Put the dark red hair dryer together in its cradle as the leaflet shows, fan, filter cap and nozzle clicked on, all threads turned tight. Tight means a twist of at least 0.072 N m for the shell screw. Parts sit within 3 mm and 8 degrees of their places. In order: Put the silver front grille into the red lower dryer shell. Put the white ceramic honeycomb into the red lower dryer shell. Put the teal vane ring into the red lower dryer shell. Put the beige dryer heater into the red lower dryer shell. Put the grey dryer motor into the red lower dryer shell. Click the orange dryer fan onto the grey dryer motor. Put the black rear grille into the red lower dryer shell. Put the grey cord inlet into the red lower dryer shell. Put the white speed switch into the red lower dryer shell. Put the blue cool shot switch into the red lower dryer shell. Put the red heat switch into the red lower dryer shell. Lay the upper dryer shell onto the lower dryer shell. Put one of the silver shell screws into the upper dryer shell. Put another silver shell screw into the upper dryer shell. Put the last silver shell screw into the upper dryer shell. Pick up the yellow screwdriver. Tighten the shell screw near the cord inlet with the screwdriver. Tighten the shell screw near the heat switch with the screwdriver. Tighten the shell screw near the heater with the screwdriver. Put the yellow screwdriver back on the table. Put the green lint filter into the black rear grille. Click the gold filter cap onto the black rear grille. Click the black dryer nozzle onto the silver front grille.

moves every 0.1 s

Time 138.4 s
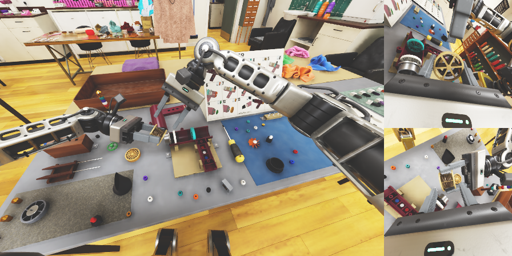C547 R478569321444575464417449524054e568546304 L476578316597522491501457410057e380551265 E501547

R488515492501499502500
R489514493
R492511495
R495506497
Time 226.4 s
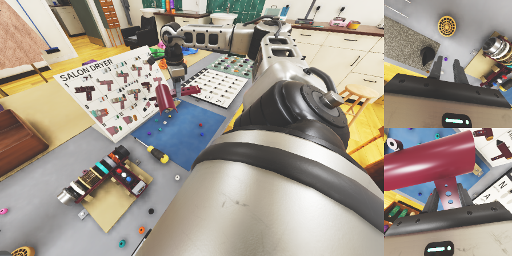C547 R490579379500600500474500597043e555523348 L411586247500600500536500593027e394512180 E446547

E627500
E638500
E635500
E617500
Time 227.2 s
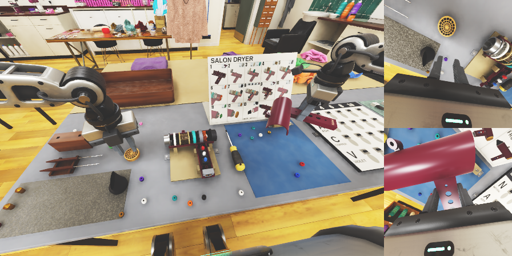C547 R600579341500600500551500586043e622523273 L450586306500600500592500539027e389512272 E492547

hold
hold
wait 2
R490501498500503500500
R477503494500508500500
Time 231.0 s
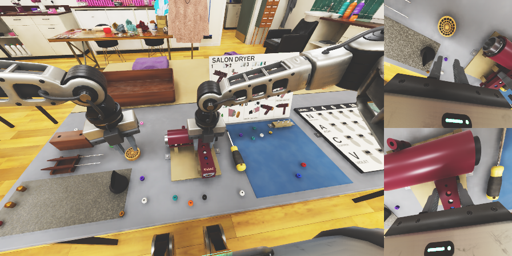C547 R510599319499600500599501515043e578520312 L450585306500600500592500538027e389511272 E492547

R500502501
R501504500
R501505500
R501505500
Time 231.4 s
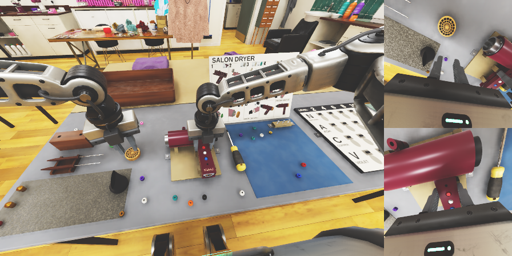C547 R510601319500600500599500515043e577521312 L450585306500600500592500538027e389511272 E492547

hold
R500501499
hold
R500500500
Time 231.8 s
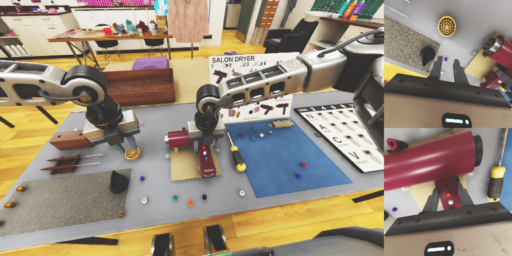C547 R510601319500600500599500515043e577521312 L450585306500600500592500538027e389512272 E492547

R500500500500500500513
hold
hold
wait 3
R500499500
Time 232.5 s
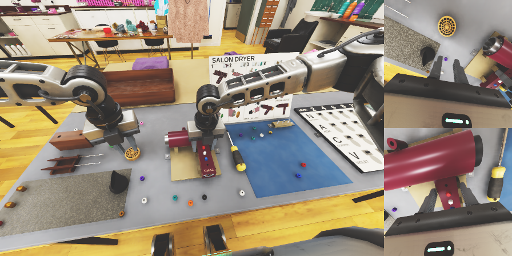C547 R510601319500600500599500515056e577521312 L450585306500600500592500538027e389511272 E492547

R500491500
R503481501
R514476504500502500500
R529476507500504500500
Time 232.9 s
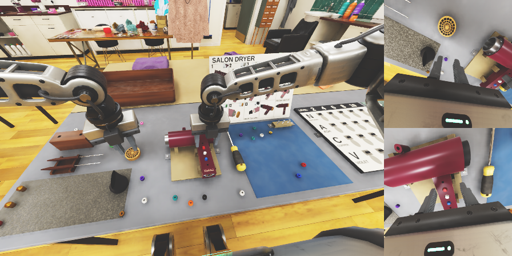C547 R514594320500600500599500513056e581518311 L450585306500600500592500538027e390512272 E492547

R544481511500505500500
R554486514500506500500
R558490516500508500500e543498471
R558491517499509500464
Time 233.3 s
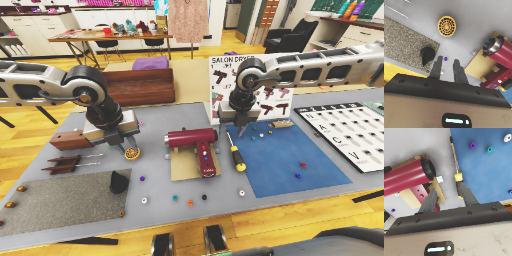C547 R537588327500600500600500503056e599517300 L450585306500600500592500538027e389512272 E492547

R557494519499512500500
R556499521500514500500
R555503524500516499500
R555505526500518499500
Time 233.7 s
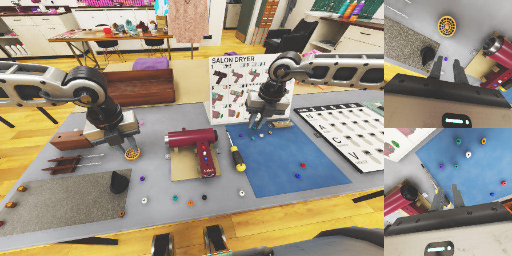C547 R560588336499600500598501481020e612520289 L450586306500600500592500538027e389512272 E492547

R555507527500520499500e510505488
R555507527500520499500e507503491
R554507527500520500500e504503495
R554507527500520500500e501504499
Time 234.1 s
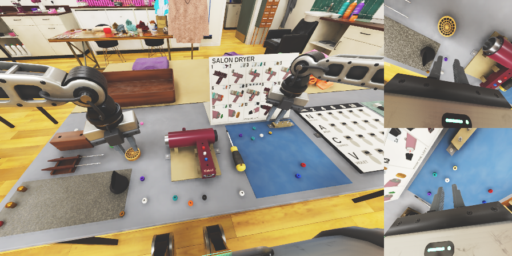C547 R584591348499600499588500453020e615522285 L450586306500600500592500538027e389512272 E492547

R555507527500520499500e497504505
R554507527500519499500e494505508
R553507527500519499500e489505514
R550506526501518499500
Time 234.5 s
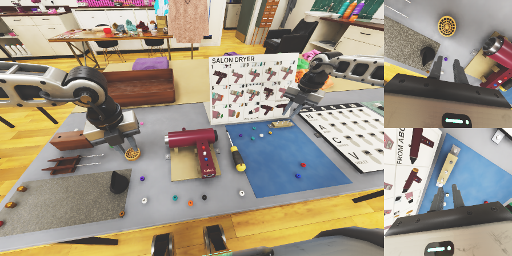C547 R607594359500600499571499430020e613524288 L450586306500600500592500538027e389512272 E492547

R538504521501514499500
R525503514501509500500
R511502507500505500500
hold
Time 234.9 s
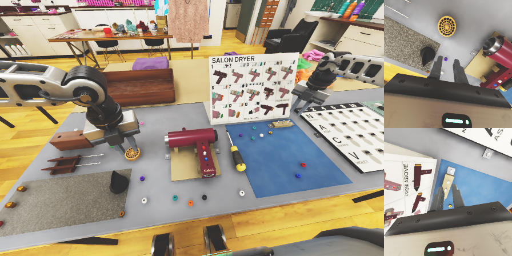C547 R616595364499600499562500422020e608526294 L450585306500600500592500538027e389512272 E492547

R499499501
hold
R500501500
R500507500
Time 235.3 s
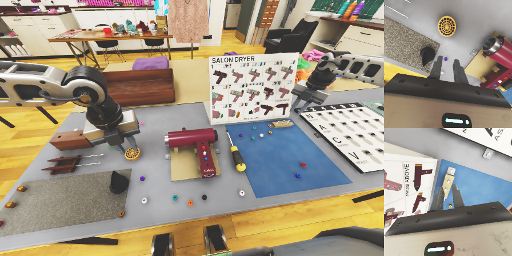C547 R616595364500600499562500422020e607526294 L450585306500600500592500538027e389512272 E492547

R500514499
R499522498501500499500
R499525498
R499520499
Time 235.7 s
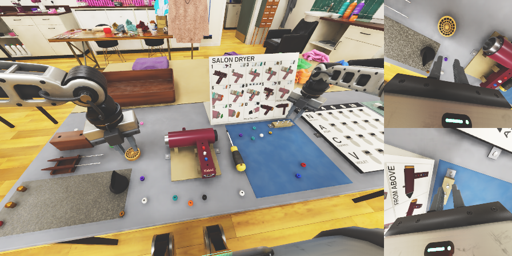C547 R616604363501600500562500422020e608530294 L450585306500600500592500538027e389512272 E492547

R499513500
R500508500
R500505500
hold
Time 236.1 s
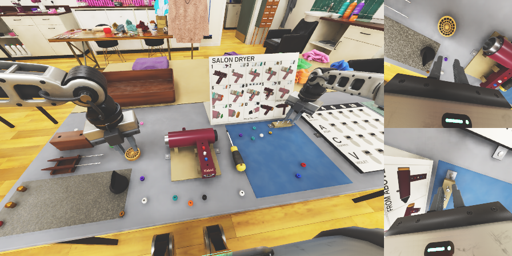C547 R616607363500600500562500422020e607531295 L450585306500600500592500538027e389512272 E492547

hold
R500500500500500500480
hold
hold
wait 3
